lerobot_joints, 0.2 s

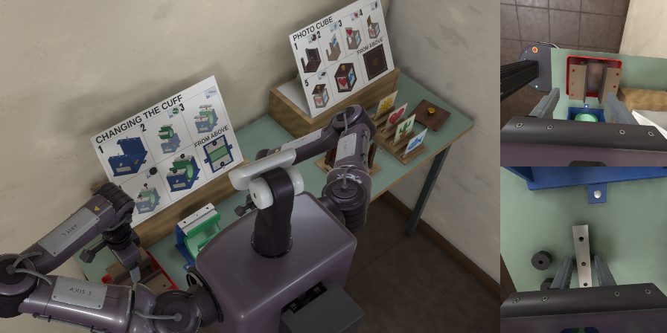R joints 80 51 -122 99 -51 -12 43, 403 -266 14, 0 0 -100, 100 5 0, 37. L joints 121 51 -121 128 -74 12 77, 377 197 262, 0 0 -100, 100 5 0, 80. Torso joints 820. Base. Camera -400 411 1572, 50 -39 -77, -59 -80 2
{"right_j1.pos": 79.8, "right_j2.pos": 51.3, "right_j3.pos": -121.7, "right_j4.pos": 99.1, "right_j5.pos": -51.3, "right_j6.pos": -12.2, "right_j7.pos": 42.5, "right_grip.pos": 33, "left_j1.pos": 121.5, "left_j2.pos": 50.8, "left_j3.pos": -120.5, "left_j4.pos": 128.5, "left_j5.pos": -73.8, "left_j6.pos": 11.7, "left_j7.pos": 76.8, "left_grip.pos": 73, "t1.pos": 820.4, "forward.pos": 0.0, "left.pos": 0.0, "turn_left.pos": 0.0}

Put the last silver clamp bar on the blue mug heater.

{"right_j1.pos": 79.9, "right_j2.pos": 51.4, "right_j3.pos": -121.7, "right_j4.pos": 99.0, "right_j5.pos": -51.3, "right_j6.pos": -12.1, "right_j7.pos": 42.4, "right_grip.pos": 11, "left_j1.pos": 121.5, "left_j2.pos": 50.8, "left_j3.pos": -120.5, "left_j4.pos": 128.5, "left_j5.pos": -73.8, "left_j6.pos": 11.7, "left_j7.pos": 76.8, "left_grip.pos": 73, "t1.pos": 820.4, "forward.pos": 0.1, "left.pos": -0.1, "turn_left.pos": 0.0}
